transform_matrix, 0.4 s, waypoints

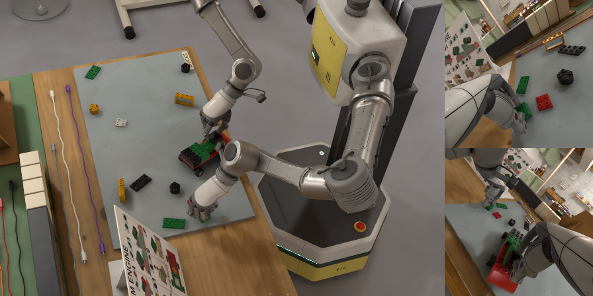R 500 87 94, 4 -2 -100, 93 36 3, 6, tips 17 35 122, 19 65 124, 7 48 68, -12 47 60. L 602 318 32, 0 0 -100, -94 -34 0, 6, tips 17 -35 123, 18 -66 124, 7 -48 72, -11 -45 63. Base. Camera 900 1288 1518, -22 -61 -76, -96 29 4
right matrix: -0.355 0.934 0.037 0.500 0.934 0.356 -0.023 0.087 -0.035 0.026 -0.999 0.094; gripper: 0.006; thumb: 0.017 0.035 0.122; index: 0.019 0.065 0.124; middle: 0.007 0.048 0.068; ring: -0.012 0.047 0.060
left matrix: 0.340 -0.940 -0.001 0.602 -0.940 -0.340 -0.004 0.318 0.003 0.002 -1.000 0.032; gripper: 0.006; thumb: 0.017 -0.035 0.123; index: 0.018 -0.066 0.124; middle: 0.007 -0.048 0.072; ring: -0.011 -0.045 0.063
base: 0.000 0.000 0.000

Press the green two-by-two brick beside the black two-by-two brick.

right matrix: -0.355 0.934 0.037 0.501 0.934 0.356 -0.023 0.087 -0.035 0.027 -0.999 0.093; gripper: 0.000; thumb: 0.017 0.043 0.120; index: 0.020 0.057 0.120
left matrix: 0.340 -0.940 -0.001 0.602 -0.940 -0.340 -0.003 0.318 0.003 0.002 -1.000 0.032; gripper: 0.000; thumb: 0.018 -0.039 0.122; index: 0.019 -0.063 0.123; ring: -0.011 -0.045 0.064
